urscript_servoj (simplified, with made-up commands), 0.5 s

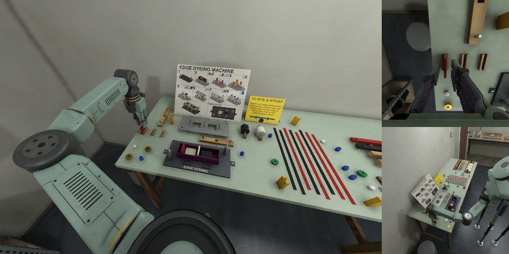R joints -55 98 88 77 83 93 -1, 804 170 67, 0 0 -100, -35 -94 0, 26. Torso joints 618. Base. Camera 237 -12 552, 71 -11 -70, -15 -99 0
servoj([-0.9625, 1.7102, 1.5434, 1.3423, 1.4420, 1.6316, -0.0237])
rq_move(200)
set_torso([0.618])
set_base([0.000, 0.000, 0.0000])

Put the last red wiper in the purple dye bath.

servoj([-0.9643, 1.6982, 1.5532, 1.3479, 1.4520, 1.6181, -0.0268])
rq_move(255)
